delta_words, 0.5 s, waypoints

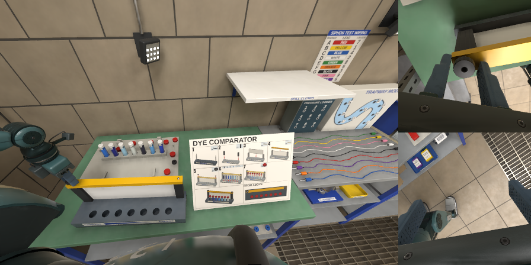R 400 574 -15, 8 94 32, 96 1 -28, 110. L -455 456 283, 0 100 -1, 92 0 -39, 35. Base. Head 15 40. Camera 1438, 0 64 76, 100 0 0

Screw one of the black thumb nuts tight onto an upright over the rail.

R right 0 L right 0 ccw 70 tipleft 1 B500500500
